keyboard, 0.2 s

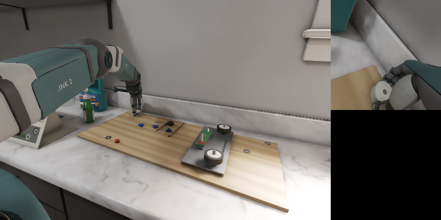R -148 334 892, 0 100 0, 10 0 99, 36, tips 15 20 125, 24 71 126, 6 71 125. Base. Camera 362, 1 34 94, 100 -3 0

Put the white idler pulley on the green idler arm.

> x15 thumb 0 -2 0 index 0 -2 0 middle 1 2 0
